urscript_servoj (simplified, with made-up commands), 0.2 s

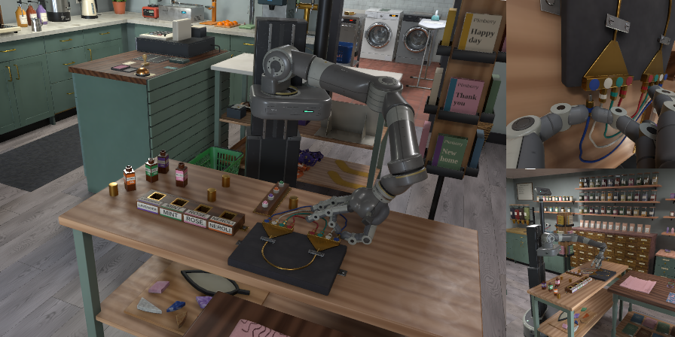R joints -60 95 -77 72 28 101 76, 610 134 34, -21 -49 -85, -35 -77 53, 3, tips 0 -15 159, 30 95 176, 0 11 161, -30 97 176. Torso joints 858. Base. Camera 1697 -200 746, -90 6 -42, 5 100 5
servoj([-1.0422, 1.6563, -1.3482, 1.2497, 0.4842, 1.7704, 1.3182])
rq_move(250)
set_thumb([0.000, -0.015, 0.159])
set_index([0.030, 0.095, 0.176])
set_middle([0.000, 0.011, 0.161])
set_ring([-0.030, 0.097, 0.176])
set_torso([0.858])
set_base([0.000, 0.000, 0.0000])

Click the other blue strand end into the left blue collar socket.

servoj([-1.0347, 1.6568, -1.3484, 1.2406, 0.4824, 1.7711, 1.3190])
rq_move(255)
set_thumb([0.000, 0.002, 0.147])
set_index([0.030, 0.096, 0.176])
set_middle([0.000, -0.015, 0.142])
set_base([0.000, 0.000, -0.0002])
